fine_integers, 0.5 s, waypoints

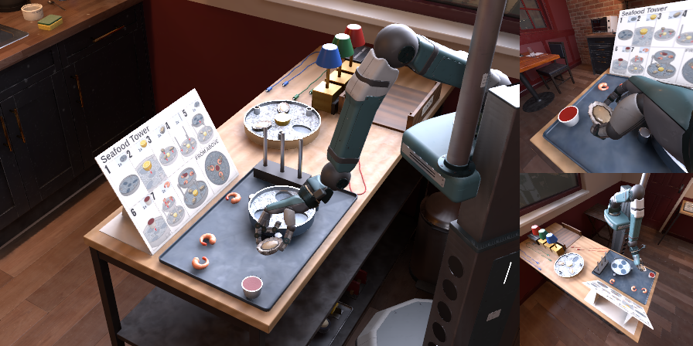R 65 611 933, -48 52 -71, 73 68 0, 30, tips 15 16 124, 15 77 125, 7 44 67. Base. Camera -990 1106 2016, 73 -33 -60, -41 -91 -1
6491,61107,93255,-9585,-21883,-3954,2992,1503,1554,12410,1527,7688,12530,653,4404,6709,0,0,0

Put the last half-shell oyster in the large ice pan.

16242,54333,102147,-11656,-21058,-4842,1500,1547,2198,12362,1562,7085,12473,654,4503,6472,-30,0,-3
